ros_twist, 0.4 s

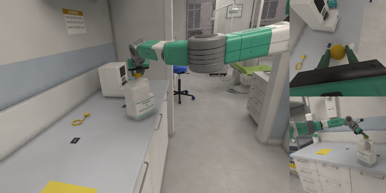R 651 -213 1170, 29 -66 -70, -91 -41 0, 47. Base. Camera 374 657 1399, 25 -89 -38, -97 -24 -8

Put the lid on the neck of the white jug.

twist: {linear: {x: -0.002, y: -0.001, z: 0.002}, angular: {x: -0.02, y: 0.02, z: -0.99}}
gripper: {position: 0.034}
cmd_vel: {linear: {x: 0.000, y: 0.000}, angular: {z: 0.000}}
